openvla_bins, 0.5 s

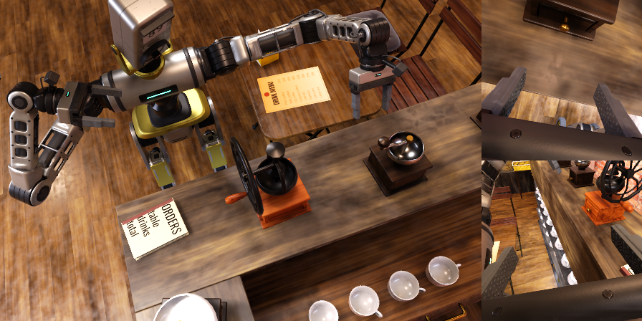R -320 -134 1007, 98 9 20, 7 72 -69, 110. L 354 -138 1087, 14 84 53, -93 29 -21, 80. Camera 2094, -9 -50 -86

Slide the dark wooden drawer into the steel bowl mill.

done
